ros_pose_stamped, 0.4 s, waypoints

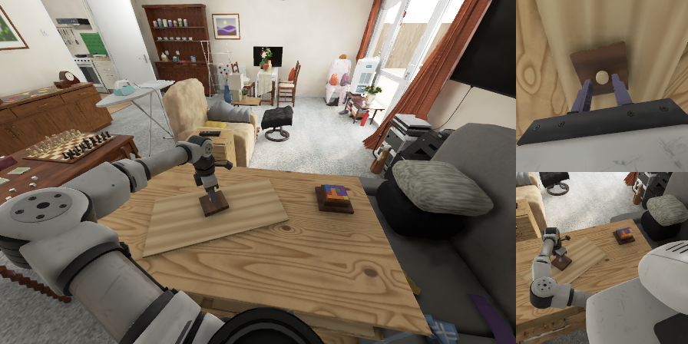R 716 244 66, 0 1 -100, -82 -57 0, 35. Base. Camera 255 9 574, 77 8 -63, 10 -99 0
pose: {position: {x: 0.7164, y: 0.2438, z: 0.0660}, orientation: {x: -0.885, y: 0.466, z: 0.003, w: 0.002}}
gripper: {position: 0.0355}
base: {forward: 0.0000, left: 0.0000, turn_left: 0.000}

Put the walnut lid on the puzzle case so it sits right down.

pose: {position: {x: 0.7159, y: 0.2416, z: 0.0459}, orientation: {x: -0.884, y: 0.468, z: 0.002, w: 0.001}}
gripper: {position: 0.0165}
